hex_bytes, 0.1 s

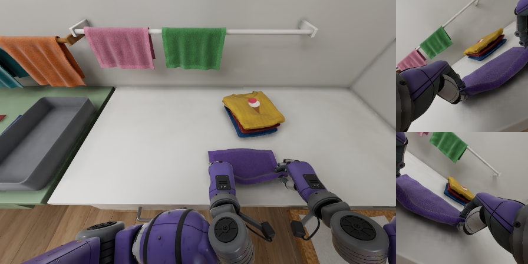R 269 455 184, 0 91 41, 0 -41 91, 2, tips 16 40 124, 22 57 125, 4 57 125, -12 54 120. L 73 455 181, 0 91 40, 1 40 -91, 1, tips 15 -35 125, 21 -52 125, 4 -51 124, -12 -49 120. Base. Head 0 52. Camera 1288, 0 78 62, 100 0 0

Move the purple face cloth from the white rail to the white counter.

7FC7B88158128017FEFFF8008008008008008008008008008008008008078418077D77FF800FFF800800800800800800800800800800800800800800800800800
